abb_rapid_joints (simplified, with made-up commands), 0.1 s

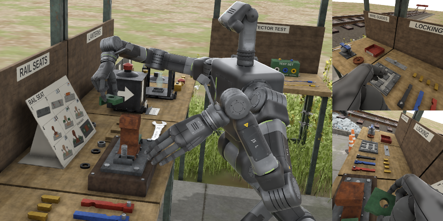R joints 87 60 -68 99 110 -71 1, 464 -208 279, -23 25 -94, 73 68 0, 32, tips 14 14 124, 13 79 125, 7 45 63, -10 42 56, -22 41 51. L joints 22 54 30 120 68 -98 57, 419 403 319, 32 -56 -77, -87 -50 0, 96, tips 15 12 123, 21 -106 124, 4 -106 125, -13 -107 122, -28 -104 102. Torso joints 293. Base. Camera 762 1480 794, -29 -91 -31, -96 28 6
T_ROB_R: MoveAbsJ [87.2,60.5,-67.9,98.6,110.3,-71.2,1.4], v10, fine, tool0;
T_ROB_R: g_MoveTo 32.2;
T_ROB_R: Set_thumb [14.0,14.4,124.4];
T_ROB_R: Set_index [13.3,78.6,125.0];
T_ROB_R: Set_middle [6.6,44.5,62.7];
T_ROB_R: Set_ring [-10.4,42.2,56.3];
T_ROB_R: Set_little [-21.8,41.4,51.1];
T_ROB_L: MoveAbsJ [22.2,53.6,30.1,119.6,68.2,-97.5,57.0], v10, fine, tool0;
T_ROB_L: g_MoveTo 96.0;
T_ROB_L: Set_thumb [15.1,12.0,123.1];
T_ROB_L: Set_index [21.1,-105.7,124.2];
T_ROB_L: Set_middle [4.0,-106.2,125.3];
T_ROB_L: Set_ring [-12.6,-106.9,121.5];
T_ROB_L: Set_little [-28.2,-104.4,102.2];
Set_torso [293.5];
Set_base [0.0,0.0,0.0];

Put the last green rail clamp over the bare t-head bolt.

T_ROB_R: MoveAbsJ [87.4,60.5,-67.9,98.7,110.4,-71.4,1.6], v500, fine, tool0;
T_ROB_R: g_MoveTo 16.7;
T_ROB_R: Set_thumb [17.8,50.7,114.3];
T_ROB_R: Set_index [19.2,42.6,114.3];
T_ROB_R: Set_middle [6.6,44.6,62.6];
T_ROB_R: Set_ring [-10.2,42.1,56.3];
T_ROB_R: Set_little [-21.1,40.5,51.7];
T_ROB_L: MoveAbsJ [22.1,53.5,30.3,119.7,68.2,-97.6,57.0], v400, fine, tool0;
Set_base [17.8,53.4,2.7];
